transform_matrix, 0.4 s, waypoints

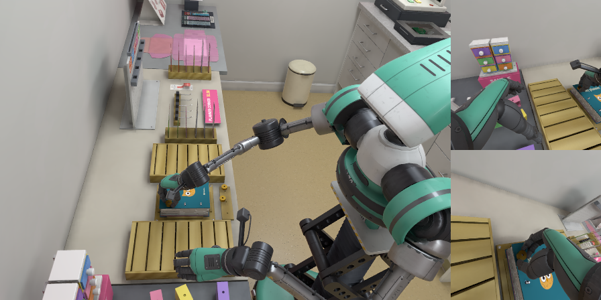R 613 -195 35, 0 0 -100, 69 -72 0, 16, tips 19 31 124, 22 68 126, 5 56 123, -10 43 56, -22 42 51. L 547 114 171, 1 -56 -83, -100 0 -1, 96, tips 15 12 123, 21 -106 124, 4 -106 125, -13 -107 122, -28 -104 102. Base. Camera 640 632 1001, -18 -73 -65, -98 16 9
right matrix: 0.721 0.693 -0.002 0.613 0.693 -0.721 -0.005 -0.195 -0.005 0.002 -1.000 0.035; gripper: 0.016; thumb: 0.019 0.031 0.124; index: 0.022 0.068 0.126; middle: 0.005 0.056 0.123; ring: -0.010 0.043 0.056; little: -0.022 0.042 0.051
left matrix: -0.006 -1.000 0.006 0.547 -0.830 0.002 -0.558 0.114 0.558 -0.008 -0.830 0.171; gripper: 0.096; thumb: 0.015 0.012 0.123; index: 0.021 -0.106 0.124; middle: 0.004 -0.106 0.125; ring: -0.013 -0.107 0.122; little: -0.028 -0.104 0.102
base: 0.000 0.000 0.000

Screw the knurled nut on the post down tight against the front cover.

right matrix: 0.077 0.997 -0.010 0.615 0.997 -0.077 -0.005 -0.196 -0.006 -0.010 -1.000 0.036; gripper: 0.037; thumb: 0.016 0.022 0.124; index: 0.023 0.072 0.126; middle: 0.007 0.075 0.125; ring: -0.010 0.041 0.061; little: -0.022 0.041 0.054
left matrix: -0.006 -1.000 0.005 0.547 -0.830 0.002 -0.558 0.114 0.558 -0.008 -0.830 0.171
base: 0.000 0.000 0.001
